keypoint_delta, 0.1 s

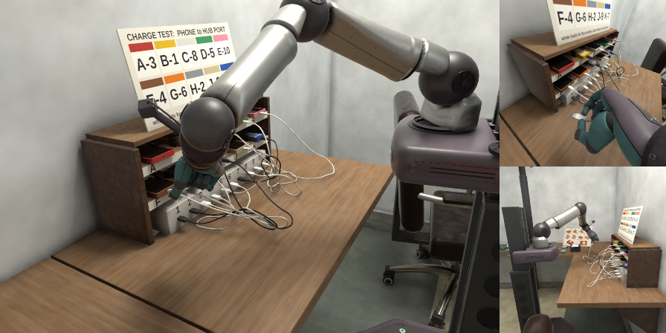R -153 309 647, -49 87 11, 23 1 97, 2, tips 18 34 106, 18 58 108, 7 45 63, -10 43 56, -22 42 51. Base. Camera 479, -2 37 93, 100 5 0

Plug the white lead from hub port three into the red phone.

R487484531512500545520500532t501509496i501492495m500500500r500500500l500499501 B500500500
